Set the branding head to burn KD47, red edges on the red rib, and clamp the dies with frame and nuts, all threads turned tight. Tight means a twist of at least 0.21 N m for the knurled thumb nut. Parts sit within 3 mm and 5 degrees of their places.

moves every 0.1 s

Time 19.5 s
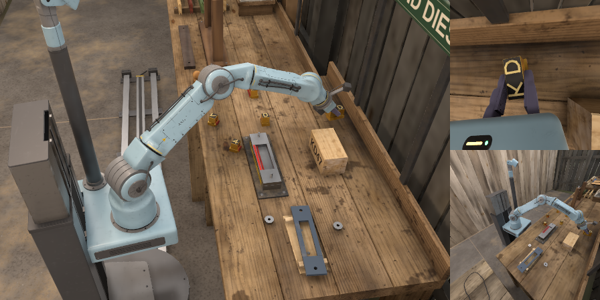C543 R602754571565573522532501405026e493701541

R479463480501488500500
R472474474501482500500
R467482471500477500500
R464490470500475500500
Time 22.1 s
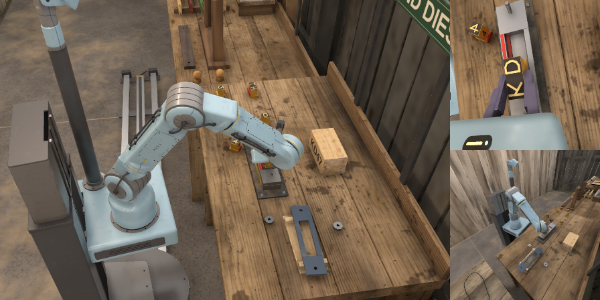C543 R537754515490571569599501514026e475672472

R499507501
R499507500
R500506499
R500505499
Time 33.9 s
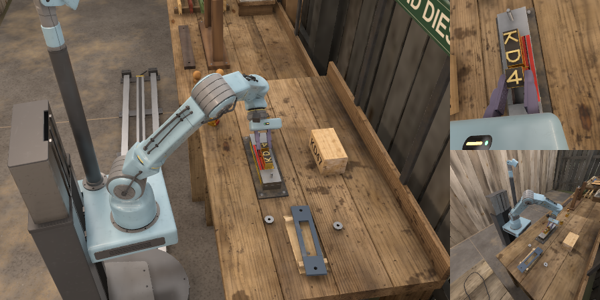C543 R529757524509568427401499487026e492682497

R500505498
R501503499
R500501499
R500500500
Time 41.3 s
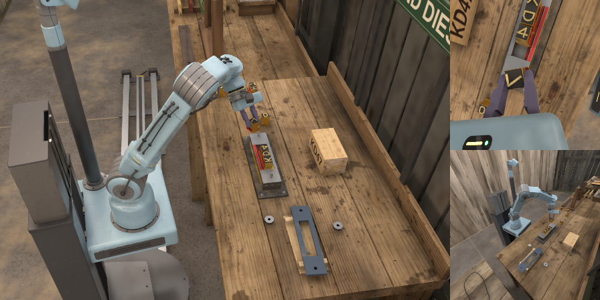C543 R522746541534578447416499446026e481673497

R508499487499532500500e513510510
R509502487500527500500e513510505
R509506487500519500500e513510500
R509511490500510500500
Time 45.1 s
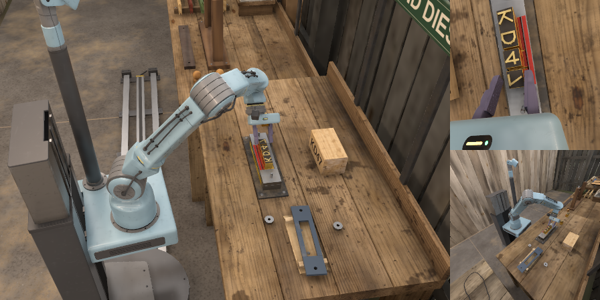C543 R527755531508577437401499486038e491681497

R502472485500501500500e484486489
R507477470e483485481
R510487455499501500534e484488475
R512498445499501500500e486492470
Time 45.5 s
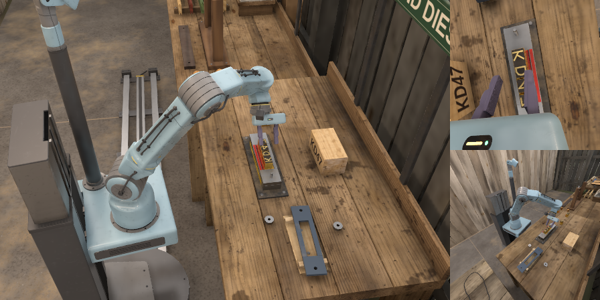C543 R531747516507576436401499488042e484675489

R513503440499501500500e488495468
R514504438499502500500e489496469
R514504440e490498471
R514505439499501499500e491499471
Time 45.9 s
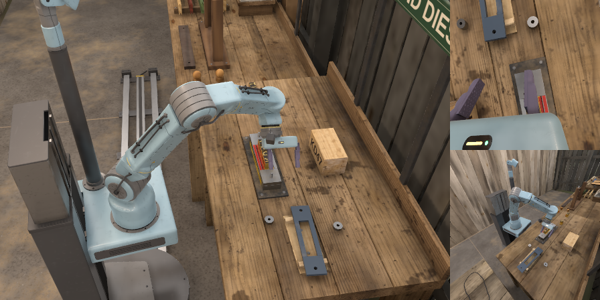C543 R537749490506576435401499490072e479673476

R514505438499501499500e492501472
R514505440499501500500e494503474
R514504439499502500500e495505475
R513504440e496506475
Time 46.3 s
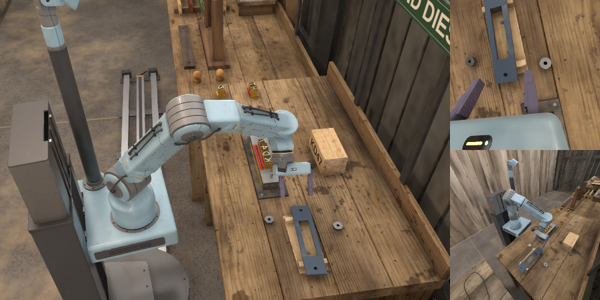C543 R543751463504575434400499492072e476675464

R512508443499501499500e499508476
R511512452e503511478
R508514467
R504513482500501500500
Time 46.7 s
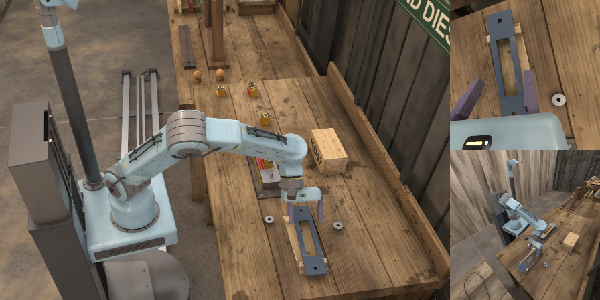C543 R548756445504575434400500493072e477679455

R502509493
hold
R500501500
hold
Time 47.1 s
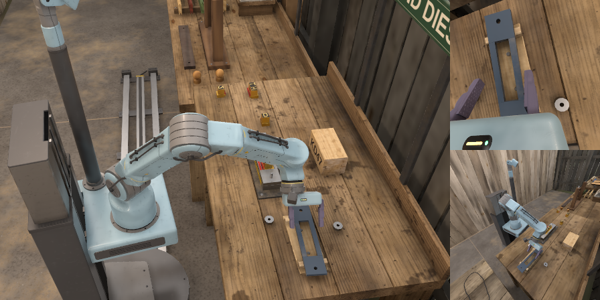C543 R548758444504575434400500494072e478680454

hold
R501503499
R502507497
R504512494500499500500
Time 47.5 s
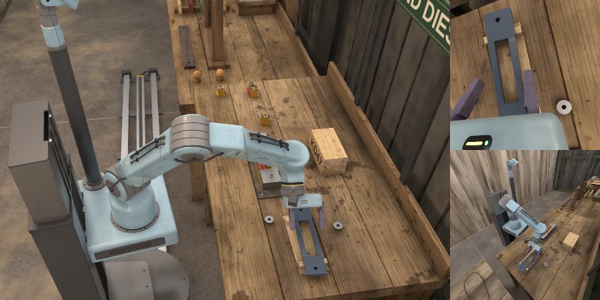C543 R549760443504575434400500494072e479681453

R506514492
R506514491
R504512492500500500495
R502507495
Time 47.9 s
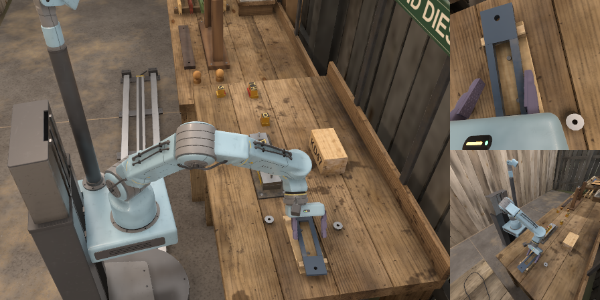C543 R551765440504575434400500493068e482684451

R501504497500500500460
R501501499500500500460
R500500500500500500460
R500500500500500500490
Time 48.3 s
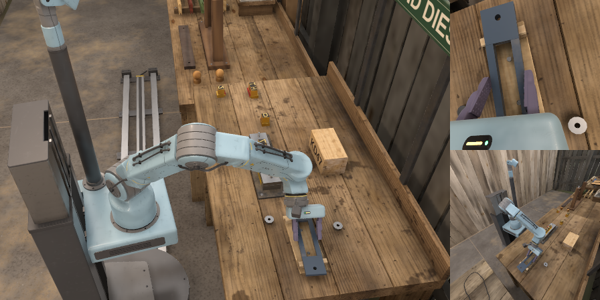C543 R551766439504575434400500493056e482685450

R500499501500500500490
R499495503500500500490
R497489508e495495503
R494480520e492489509
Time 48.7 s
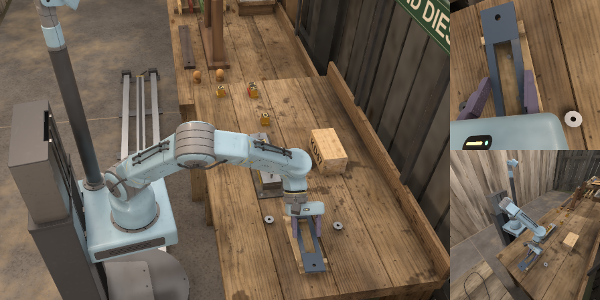C543 R550763442504575434400499493056e481684451

R491474533500499499500e490484517
R488475545e491482523
R485479551500499499500e493483526
R484482554499499499500e495485527
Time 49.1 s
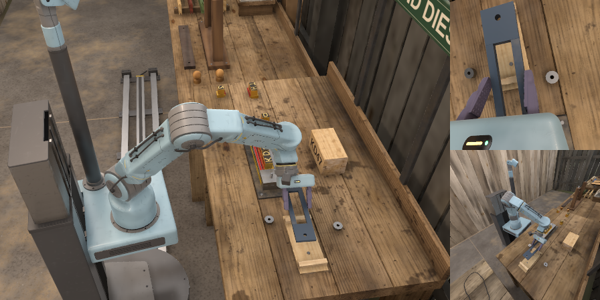C543 R544754461505575434400500491056e477677460

R484484555500498500500e496488527
R483484557500498500500e496489528
R483484555e497491527
R483484556500499499500e499492527
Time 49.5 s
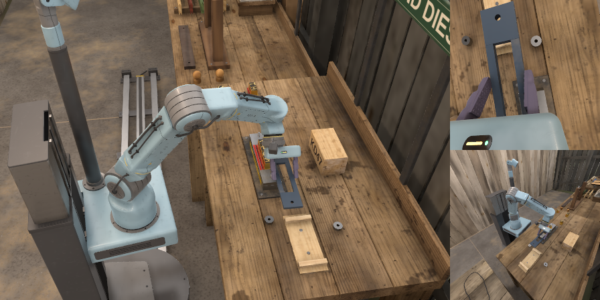C543 R537747485507575434401499489056e476672471

R484484557e500494528
R483486557500498500500e502496529
R484490555e504499528
R486497548e508503524
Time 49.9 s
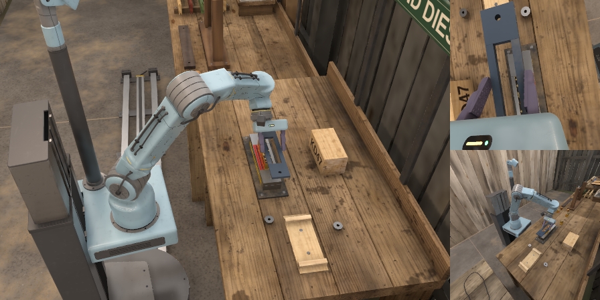C543 R529742508508575434401499487056e477671483

R489505539500499499500
R492513527
R495517516
R498515507500500500500
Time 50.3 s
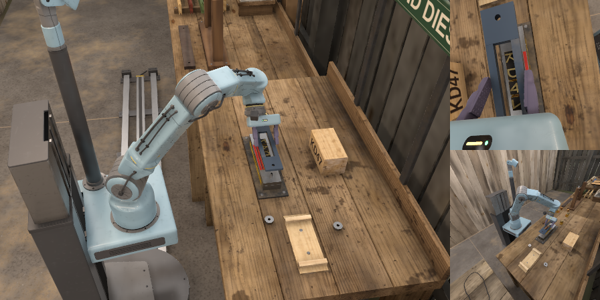C543 R526748519509574434401499486056e482674490

R499510502
R500504500
hold
hold
hold
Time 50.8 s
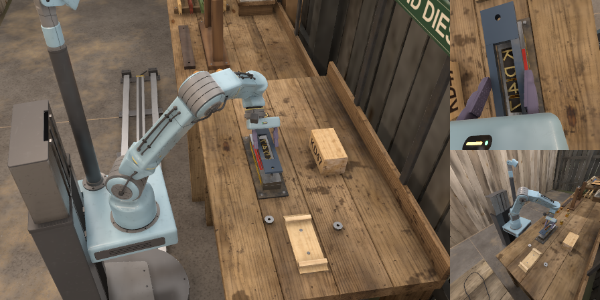C543 R526751519508574434401499486056e484675490

R499500501500500499500
R499502501
R499504501
R500506500500500499500
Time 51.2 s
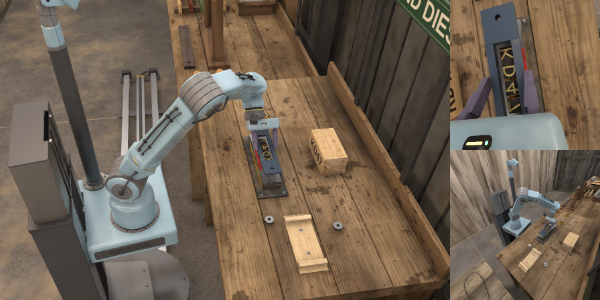C543 R526752519509575434401499486056e484676490

R500507500
R500507500
R499508501e507506497
R499508501e508506497
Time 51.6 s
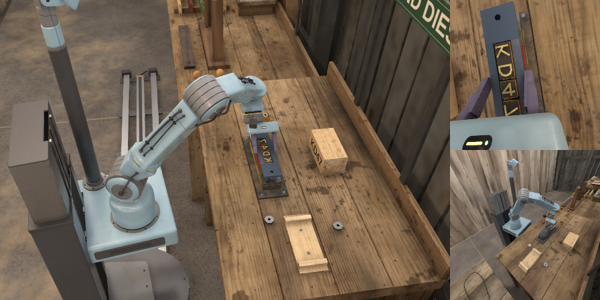C543 R526756519509575434401500486056e487678489

R500509500e507505499
R500508501e505504500
R500507500e504503500
R500503500e502501500
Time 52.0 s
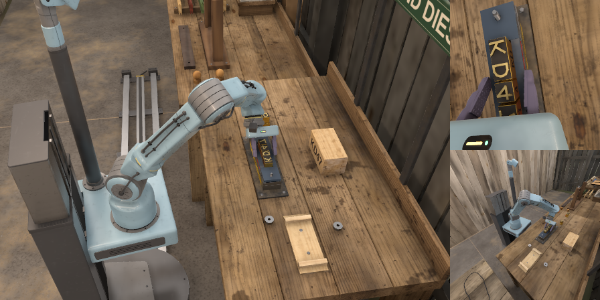C543 R526760519509574434401499486056e490680489

hold
R500499501
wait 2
R500500500500500500512
hold
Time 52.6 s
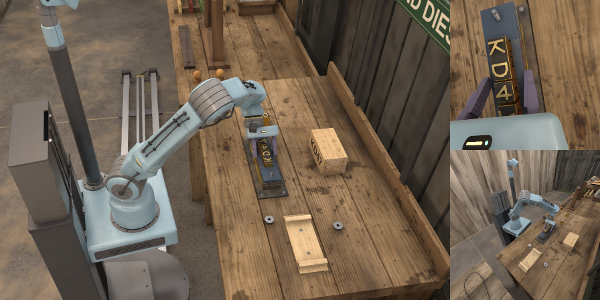C543 R526760519509575434401500486059e490680489

hold
hold
R500499499
R499496498
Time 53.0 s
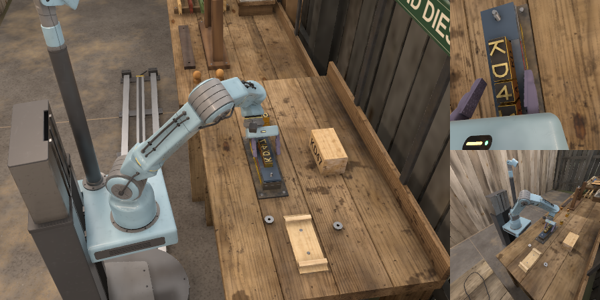C543 R526760519509575434401500486068e490680489

R498492491500499500500
R498486481500497500500
R498485467501493500500
R499487456501488500500
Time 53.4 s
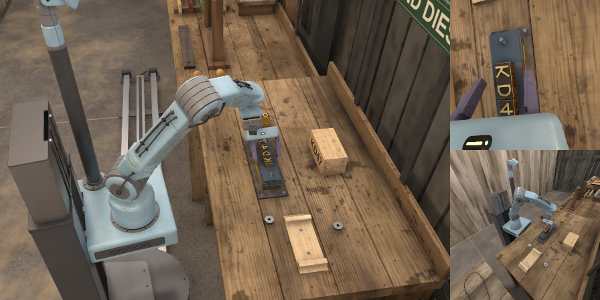C543 R525754508514575436402500479068e482674483

R500490448500485500477
R500492446500484501500e448474485
R499494447501485501500e447476494
R499496449501485500500e452482493
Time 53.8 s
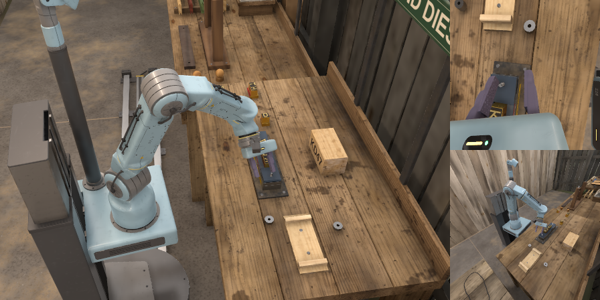C543 R525751485528576441410500457045e462664476

R500499449501485500500e461488491
R500504451500486500500e469492490
R499510455500487500500e479497488
R500517466501491500500
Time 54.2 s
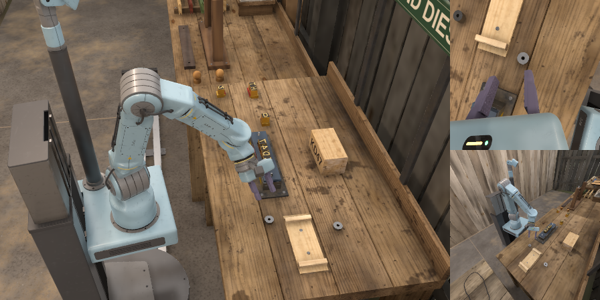C543 R525754465539576448420500440045e449661471

R500521476501495500500
R500519488
R500514495
R500507500
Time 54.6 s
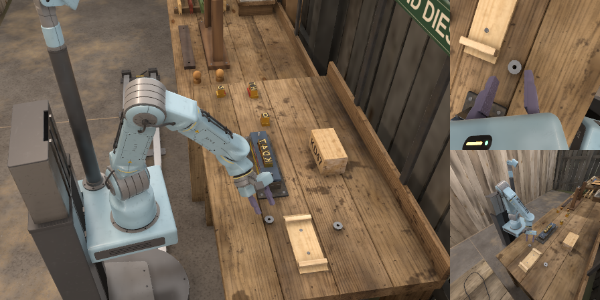C543 R525762460540577450422500438045e452663465

hold
hold
hold
R502503499
R504507497
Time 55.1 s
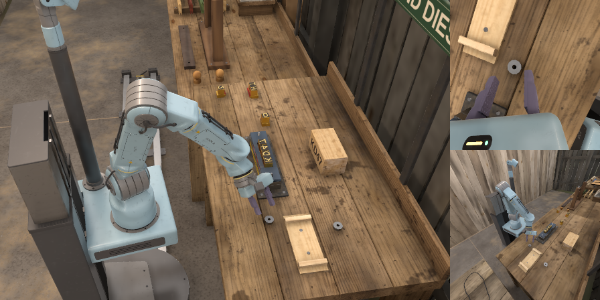C543 R525762461540577450422500438045e453664464

R507513496
R509516495499500500500
R509516494
R507512495500500500492
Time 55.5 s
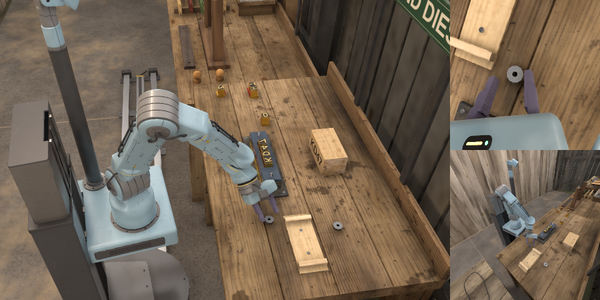C543 R529768458540576449422500438045e460668459

R505507497
R503504498500499500460
R501501499500499500462
R500500500500500500500
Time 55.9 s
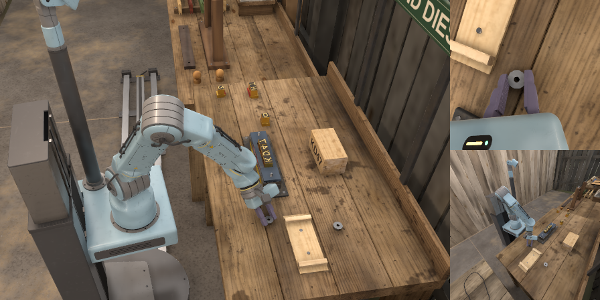C543 R530770457540577450422500437026e462670457

R500500500
R500499500
R500495502e497498500
R501489507500499500500e493495504
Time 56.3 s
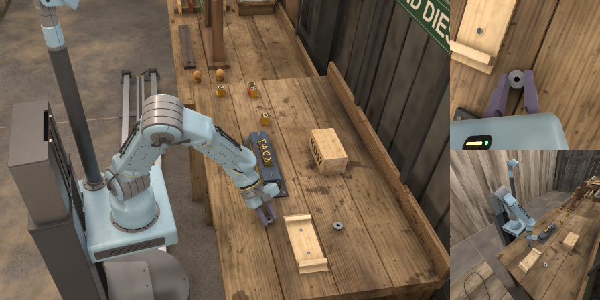C543 R530770458540577450422500437025e462669457

R503480516500495500500e487490512
R505474526500490500500
R507471537500484500500
R509473545500478500500
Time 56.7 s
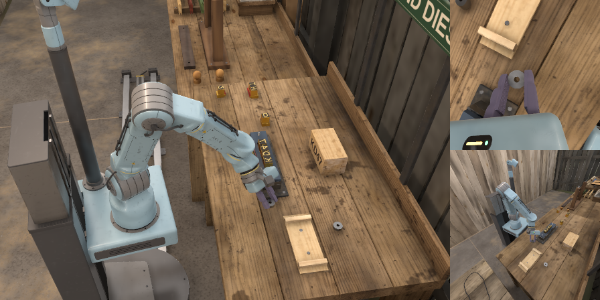C543 R532759468547576456432500427025e455664465

R509476548500476500500e483490517
R508480548500477500500e488493512
R507489539500482500500
R505497531500487500500
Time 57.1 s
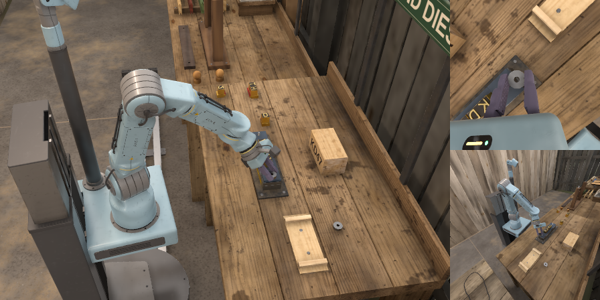C543 R535752486558576472456500410025e450661471

R503503517501494500500
R502504508
R501503503
hold
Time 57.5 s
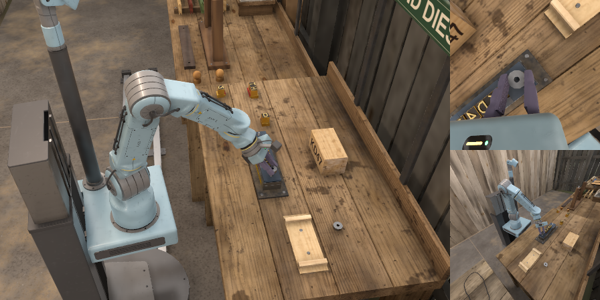C543 R536752493560576477464500407025e452662470

hold
hold
R500501500
R499503500
R499505500
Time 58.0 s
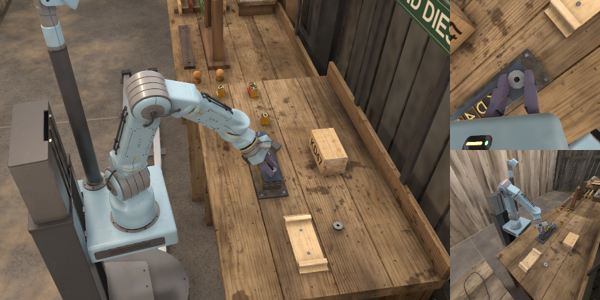C543 R536753493560577477464500407025e453662470

R500506501
R500506501
R500506500
R500504500
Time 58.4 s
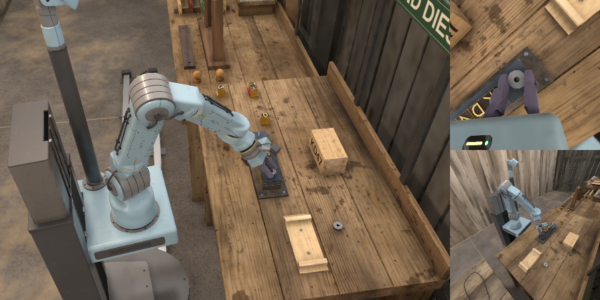C543 R536756493560577477464500407025e455663469

R500503500
hold
hold
R500501500500500499511
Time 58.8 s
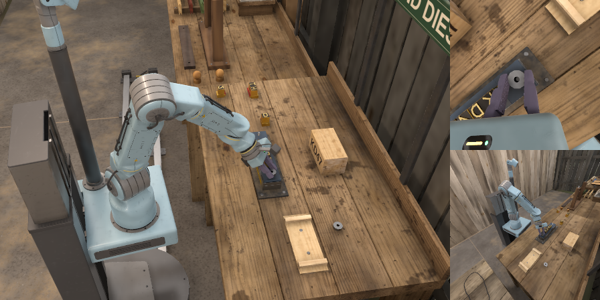C543 R536756493560576477464500407025e455663469

hold
R500501500500500500500
hold
hold
R500500499501499503500
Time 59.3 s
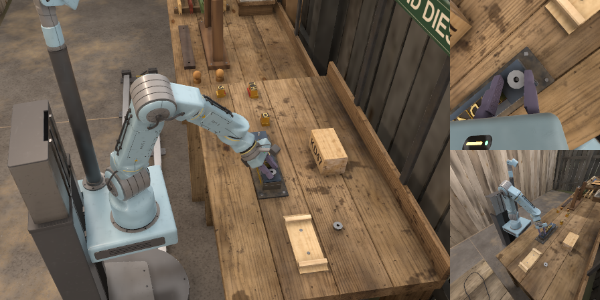C543 R536757493561576477464500407036e456663469

R499500498502498506500
R500500497503497510500
R500501498504495514500e503507481
R500501498505494515500
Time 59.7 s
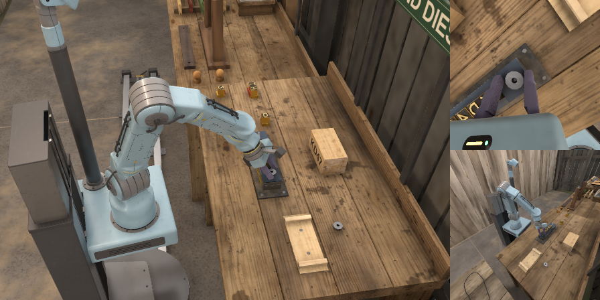C543 R536757492550585483469499405036e456664464

R500501498505494516500
R500501500505493521500e522524461
R500502500506492525500
R499502499507492526500e531529472
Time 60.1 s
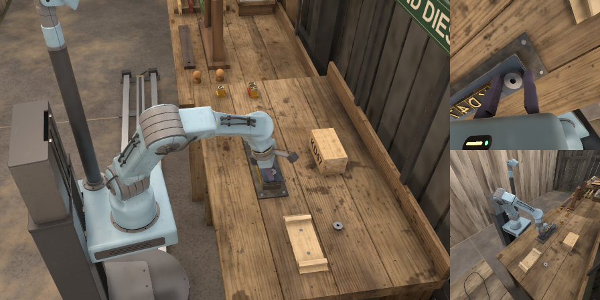C543 R536757492524597494478500402036e464673450

R498501502505492522500
R499501501503494516500
R499501501501497509500
hold
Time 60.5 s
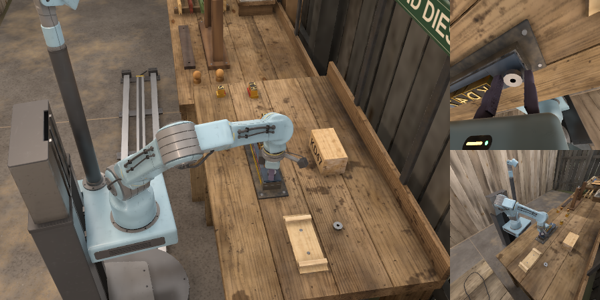C543 R535757492499600501487501401036e472680446

R500500499
hold
R500500500500500500496
R501500503
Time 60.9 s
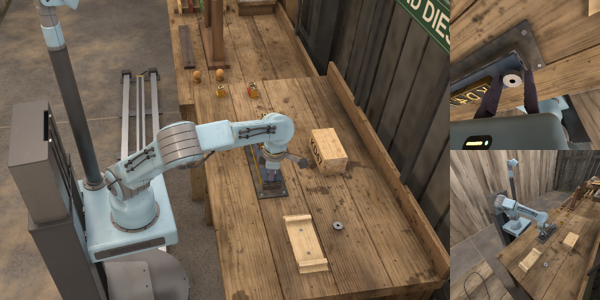C543 R535757492499600501487501401036e472680446

R501500505500500500464
hold
hold
hold
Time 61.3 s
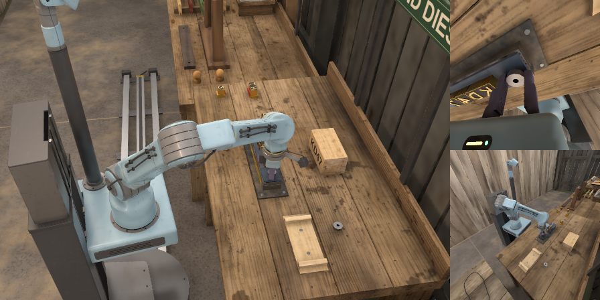C543 R535757493499600501487501401027e473680447

R500501501500503500500
R498501501500516500500
R497501502500531500500
R496501503500542500500e491484521
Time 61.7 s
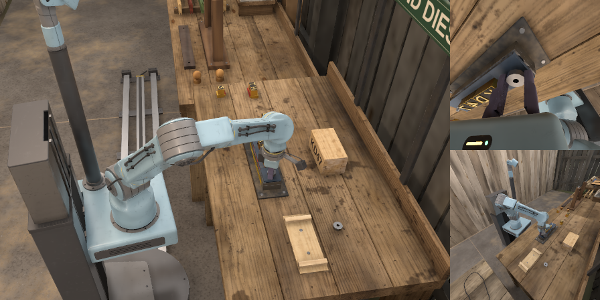C543 R535757494499600501471500404027e472679449

R495500503499550500500
R496500504499551500500
R497500505500553500500
R498500505500553500500
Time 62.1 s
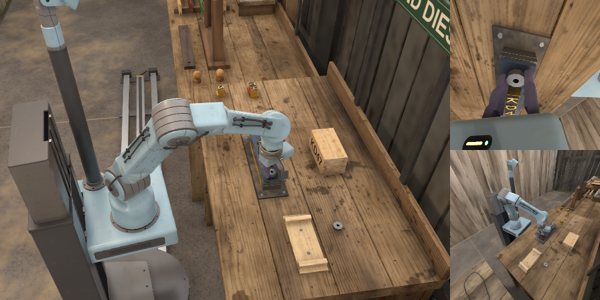C543 R533757495499600501410500456027e468672459

R499500506500553500500
R500500506499553500500e498493517
R501500505499554500500
R502500505500554500500
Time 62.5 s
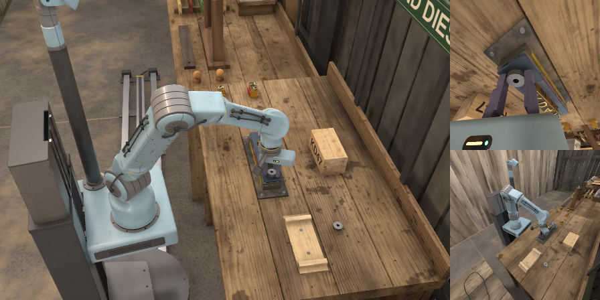C543 R533757498499600501406499535027e467669467

R503500504500555500500
R504500503500556500500
R505500503500556500500
R506500501500556500500
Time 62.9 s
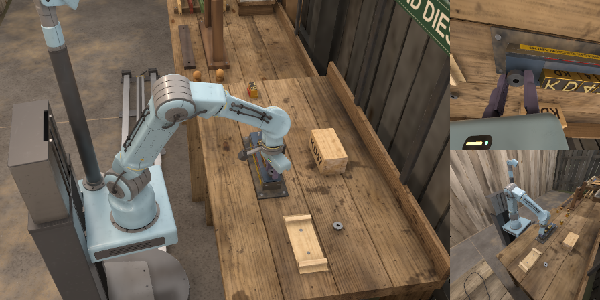C543 R535758500500600501462499592027e467667475

R506500500500556500500e503500510
R506500499500556500500
R505500497500555500500
R505500496500555500500
